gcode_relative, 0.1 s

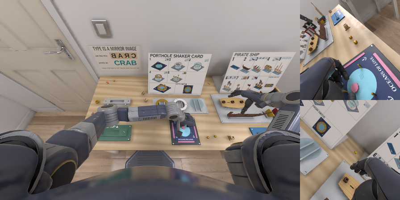R 402 -527 138, 0 0 -100, 98 18 0, 96, tips 15 -12 123, 21 106 124, 4 106 125, -13 107 122, -28 104 102. L 296 -220 26, 0 0 -100, -2 100 0, 16, tips 17 -25 106, 17 -69 108, 6 -44 74, -10 -41 65, -22 -39 58. Base. Head 0 58. Camera 102 -3 667, 53 0 -85, 0 -100 0

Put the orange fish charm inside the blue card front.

T2 G91 G1 X13.1 Y18.9 Z6.7 A0.0 B0.0 C1.9 S16.3
